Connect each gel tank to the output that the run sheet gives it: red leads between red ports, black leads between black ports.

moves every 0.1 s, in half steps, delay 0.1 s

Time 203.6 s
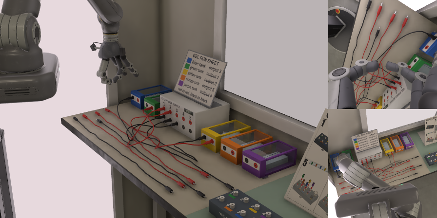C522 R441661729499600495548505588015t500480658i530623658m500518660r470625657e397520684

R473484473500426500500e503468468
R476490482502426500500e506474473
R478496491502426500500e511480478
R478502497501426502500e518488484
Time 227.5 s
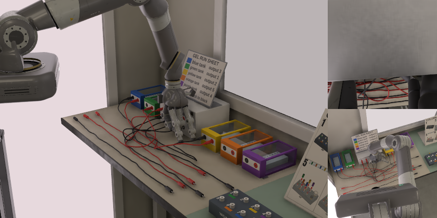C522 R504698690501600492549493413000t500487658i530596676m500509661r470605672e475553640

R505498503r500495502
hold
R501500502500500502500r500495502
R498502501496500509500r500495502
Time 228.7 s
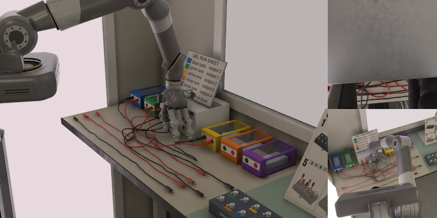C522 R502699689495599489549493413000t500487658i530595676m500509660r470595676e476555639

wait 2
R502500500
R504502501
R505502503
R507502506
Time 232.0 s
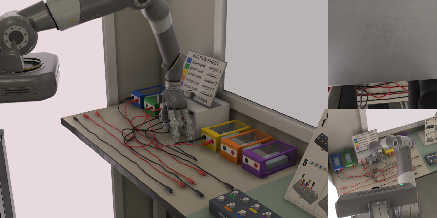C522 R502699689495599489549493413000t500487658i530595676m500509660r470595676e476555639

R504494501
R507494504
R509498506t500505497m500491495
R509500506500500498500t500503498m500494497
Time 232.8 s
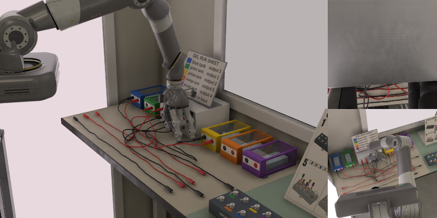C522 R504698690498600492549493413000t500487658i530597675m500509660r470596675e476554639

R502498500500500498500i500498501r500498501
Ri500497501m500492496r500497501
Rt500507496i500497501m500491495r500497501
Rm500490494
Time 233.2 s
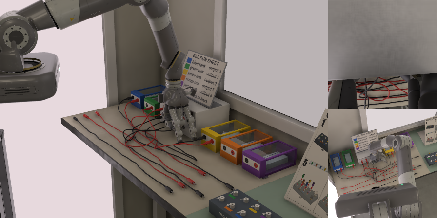C522 R505697690501600493549493413000t500486658i530597675m500509660r470597675e475553639

hold
hold
hold
R504500501500500498500m500489494
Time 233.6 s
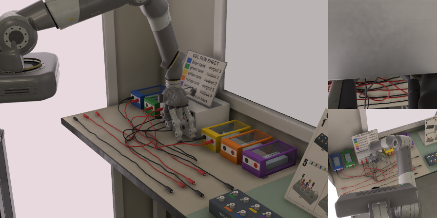C522 R505697690501600493549493413000t500487659i530595676m500508660r470595676e475553639

R506500501504502491500t500508495m500489493
R509500504508502483500
R513496507508502483500r500499501
R513496507507502489500
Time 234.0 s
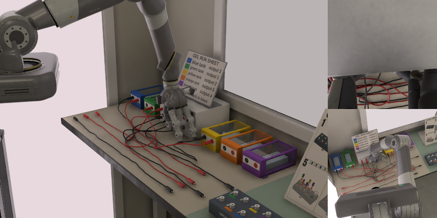C522 R506698691508600496547493412000t500486659i530595676m500508660r470595676e474550641

R515496508506502493500
R519494508
R522494511
R525494514
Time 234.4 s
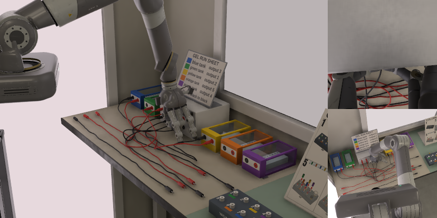C522 R506698691511599498547493412000t500486659i530595676m500508660r470595677e472548642

R523494514
hold
R518494510
R515494508501502496500
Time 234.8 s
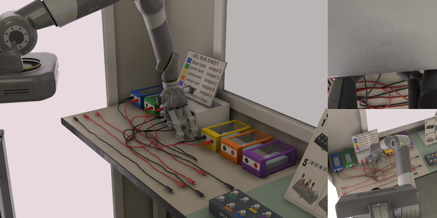C522 R507698691511599499547494412000t500487659i530595676m500508660r470594677e473549642

R509496504
R506496501
R504496501
R504498501
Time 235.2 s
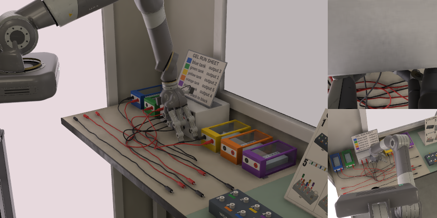C522 R507698691512599499547493412000t500486659i530595676m500508660r470594677e472548642

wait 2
R502498500t500508495i500501500m500489494r500502499
Rt500503496i500511494m500496496r500512494
R500498498t500497498i500520489m500505499r500517491
Rt500494499i500527482m500509500r500526483
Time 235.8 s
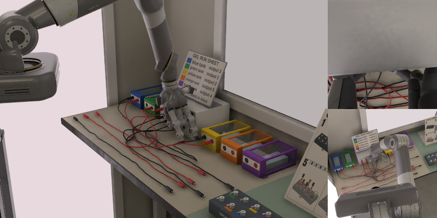C522 R507698691512599499546493412000t500486659i530600673m500508660r470601674e472548643

R499498498t500493500i500520486m500510501r500520485
Rt500494500i500512491r500513489
R496500499t500495500m500503500r500505495
R496498499r500505496
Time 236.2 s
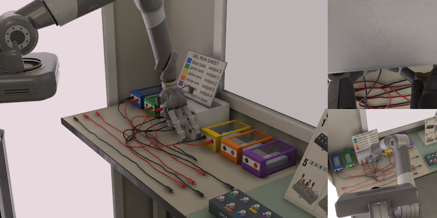C522 R507697691513599499546493412014t500480658i530625657m500518660r470620661e472547643

R498482500e492484500
R500466498t500501500i500501499e489472493
R499470487
R497486469
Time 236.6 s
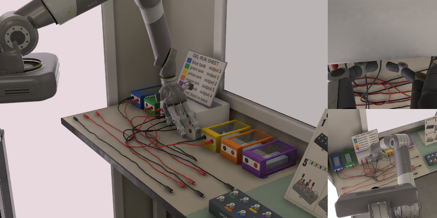C522 R506693690513599499546493412017t500478657i530623658m500518660r470623659e470543642

R496492439
R492488414500498500500
R488484392500486502500
R489482380500472502500
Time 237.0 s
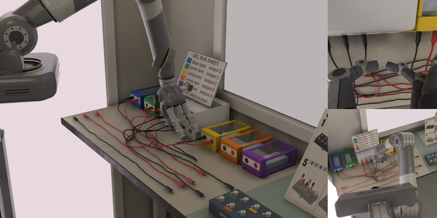C522 R505691678513599499547493412015t500479657i530623658m500518660r470623658e469537636

R489484380499456504500
R488484384497440505500e501480383
R489484389497434505500
R490486393497436503500
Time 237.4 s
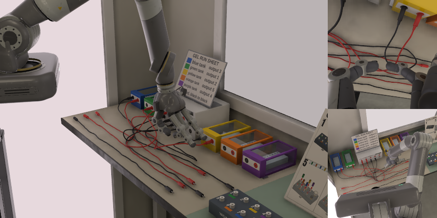C522 R502686649510599502577493437015t500479657i530623658m500518660r470623658e469530613

R491488391497436503500
R491488389497434503500
R489490389495432503500
R490492387496432501500
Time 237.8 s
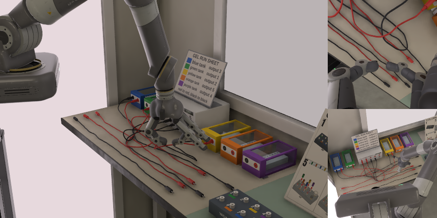C522 R500683625507600504598494483015t500479657i530623658m500518660r470623658e465530585

R489498389496432501500
R491504391496430501500
R492508402496432501500
R492512428496446501500
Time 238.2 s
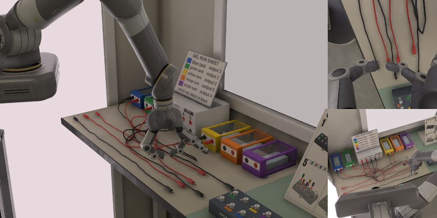C522 R498683601504600504593495535015t500479657i530623658m500518660r470623658e455534560

R494514455496464499500
R499508479
R501502494498496500500
hold
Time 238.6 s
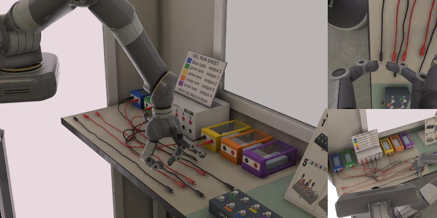C522 R497685592504600503583495555015t500479657i530623658m500518660r470623658e450538550

hold
R500516502
R498532501
R500542502
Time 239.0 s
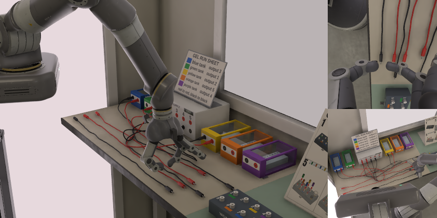C522 R497688593504600503583496556015t500479657i530623658m500518660r470623658e451539550

R502544500
R500544502
R498540500
R500534500
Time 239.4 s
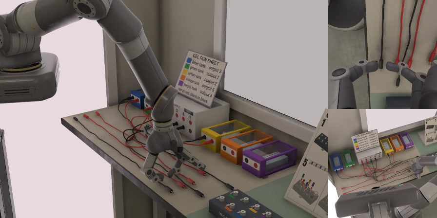C522 R497697593503600503583496555015t500479657i530623658m500518660r470623658e455546551

R500530500
R500526500
R500524500
R500514500
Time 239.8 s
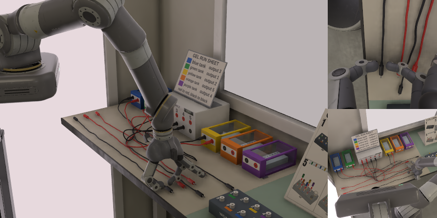C522 R497704593504600502583496555015t500479657i530623658m500518660r470623658e458551551

hold
hold
Rt500501501m500500501
Rt500503501m500496501
Rt500504501
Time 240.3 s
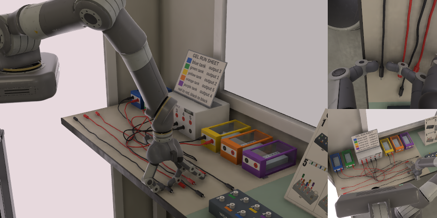C522 R497705593504600502583496555015t500480657i530623658m500518660r470623658e459553551

Rt500504501m500495500
Rt500504500m500494499
Rt500503500m500494499
Rt500503501m500495500
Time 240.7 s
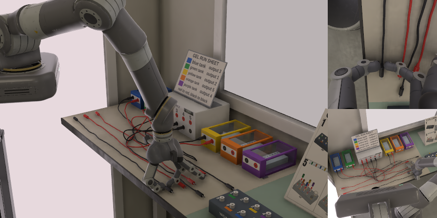C522 R497705593504600502583496555006t500484657i530623658m500513660r470623658e459553551

Rt500499500m500499500
Rt500500499i500500499m500497498r500500499
R500500500t500501499i500498502m500496497r500498502
R500484500t500503499i500496503m500495497r500496503
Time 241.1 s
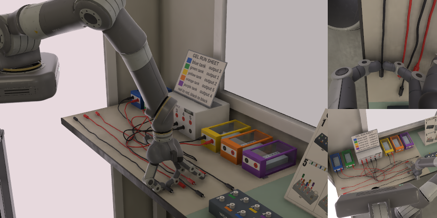C522 R497705593504600502583496555002t500485657i530623659m500510660r470623659e459553551

R500466500i500498502m500496498r500497502
R500460500i500498502r500498502
R498464500t500503498i500499501m500496498r500499500
R500478500i500498501m500495498r500501500
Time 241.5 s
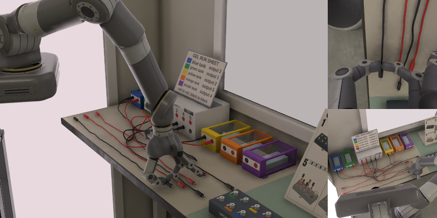C522 R497699593504600502583495555000t500486657i530616664m500509659r470614666e457548552

Rt500504498i500497502m500494497r500499500
Ri500496503m500493497r500499500
R500500500t500505498i500493505m500492496r500496503
R500496500i500492505r500492505
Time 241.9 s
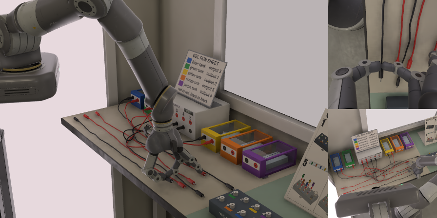C522 R497696593504600502583495555000t500486657i530614666m500508659r470612667e456545552

R500484500t500506497i500495503r500492505
R500468500i500496502m500491495r500496502
R500452500i500495503r500495502e475468494
R497442503i500494503r500495503
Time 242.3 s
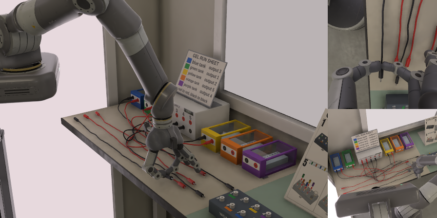C522 R497693593504600502583495555000t500487657i530606671m500508660r470604672e454542552

R493438513500498500500i500494503r500494503
R493438523500496500500r500494503
R488442540502494500500i500496502r500497501
R482446551501492502500i500496502r500497501
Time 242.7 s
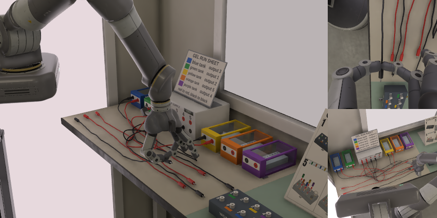C522 R496679595505600502582495557000t500487657i530600674m500508660r470599675e448532553

R478452557500490502500
R480460557500492500500
R485470546500494500500
R488480532502494500500
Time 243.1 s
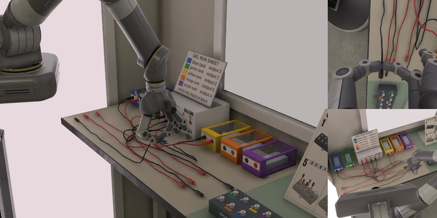C522 R492669607504600503578495562000t500487657i530596676m500508660r470596676e446524559

R494490515
hold
hold
hold
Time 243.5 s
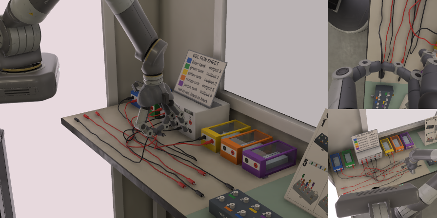C522 R490666612504600504577495564000t500487657i530596676m500508660r470596676e445522561

R503498513504498491500
R506494526508494483500
R503492531510494482500e490476518
R505492530512494482500e490474524
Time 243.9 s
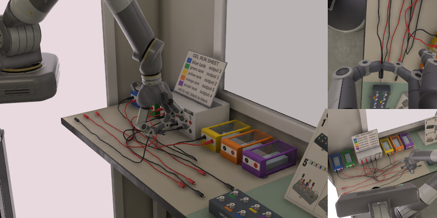C522 R491665615510599507575488565000t500487657i530596676m500508660r470596676e444520561

R505494530512494482500e493478521
R506494528510494482500e496484518
R503494531510492482500e497494503
R502494542513488480500
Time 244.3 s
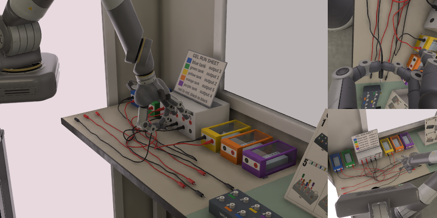C522 R493664621523596516569473567000t500487657i530596676m500508660r470596676e443516566

R505496546513484478500
R511494548511480478500
R513496559509472480500
R512500571505464479500e526562467
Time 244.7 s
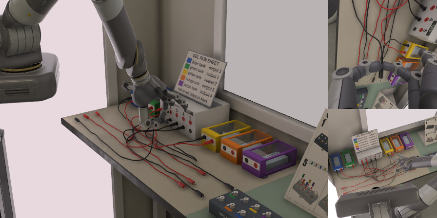C522 R494663631534590527556457571000t500487657i530596676m500508660r470596676e443524556

R512506573502458482500e535548492
R511508568501454488500e538522521
R510512562499452494500e539492554
R510516554498454500500e539466589
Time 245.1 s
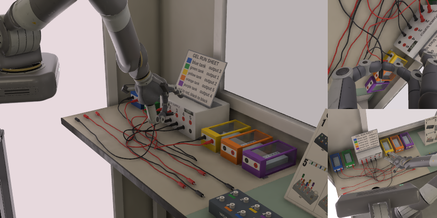C522 R497663647534585540526450583000t500487657i530596676m500508660r470596676e451533556

R508516543497458505500e535452613
R509514531496466507500
R510510527496470507500e521460620
R509510525496470507500
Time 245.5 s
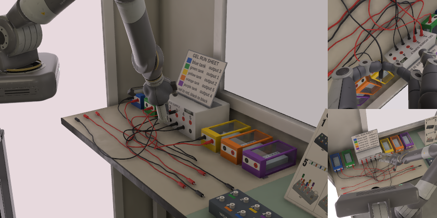C522 R498667657518586547499452588000t500487657i530596676m500508660r470596676e459525578

R508516527494468509500
R512520529489464512500e523504604
R511524531487460513500e524518598
R512534536485456513500e531536604
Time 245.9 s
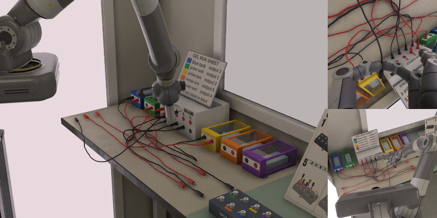C522 R500670663501589545480456587000t500487657i530596676m500508660r470596676e463523600

R517546543483450512500e535556611
R519560543483456510500e536572601
R519570540486466509500
R517572531490474506500
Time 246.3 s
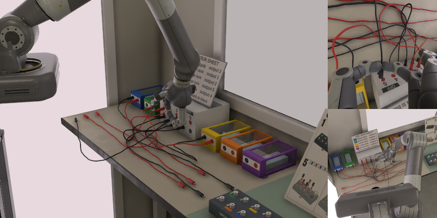C522 R503681672478593531454462580000t500487657i530596676m500508660r470596676e471534622

R516570526493480503500
R516558520496488501500
R515540514
R511520507
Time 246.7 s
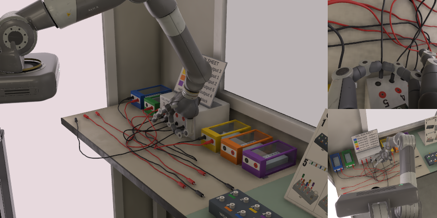C522 R506696678470593521443465574000t500487657i530596676m500508660r470596676e476551633

hold
hold
hold
hold
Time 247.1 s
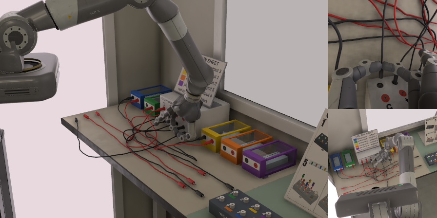C522 R508698678471593521443465574000t500487657i530596676m500508660r470596676e477554634

hold
R500500500498500500500
hold
R505500503500500500500
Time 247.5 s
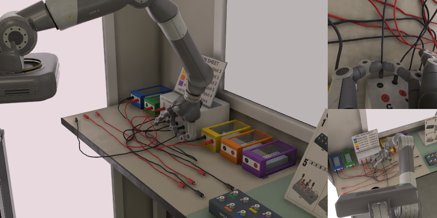C522 R508698678471593521443466574000t500487657i530596676m500508660r470596676e477554634

R511500507
R511502507
R509502506
R507500506503500497500
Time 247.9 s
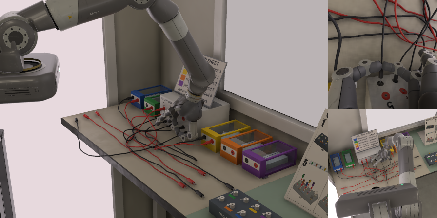C522 R509698679471593521443466574000t500487657i530596676m500508660r470596676e477556635

R507498506506502493500
R505496503506502491500
R501494502506502493500
R501494502
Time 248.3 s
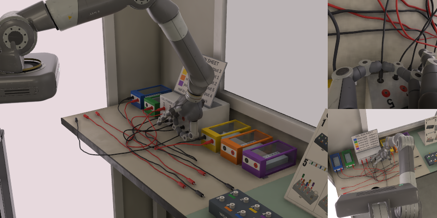C522 R511698681475594524442466574000t500487657i530596676m500508660r470596676e477555633

Ri500498500m500492496r500499500
hold
hold
hold
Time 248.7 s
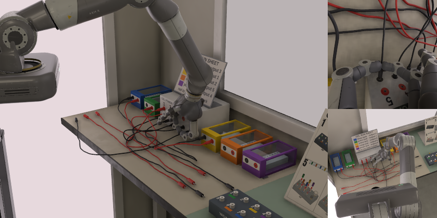C522 R511698681476594525442466574000t500486658i530594676m500508660r470595676e477554632

hold
hold
hold
R502500500503500497500t500507495m500491495
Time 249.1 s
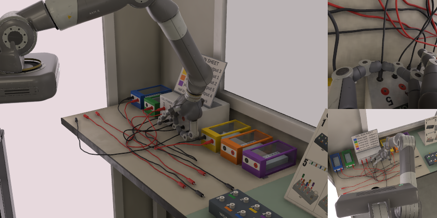C522 R511698681476594525442465574000t500486658i530594676m500508660r470594676e477554632

R505498503507502489500m500490495
R507496504510504486500
R507496506509502488500t500507496m500489494
R511496507508502492500
